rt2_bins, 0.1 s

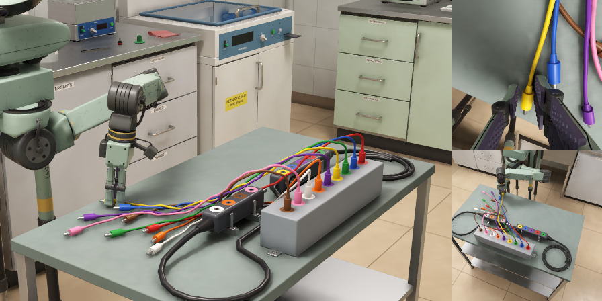R 508 21 871, -10 -7 -99, 54 -84 1, 21. Base. Camera 1685 -1161 1576, -55 76 -33, 81 59 1

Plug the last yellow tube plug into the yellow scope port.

0 129 129 128 128 128 128 209 128 128 128
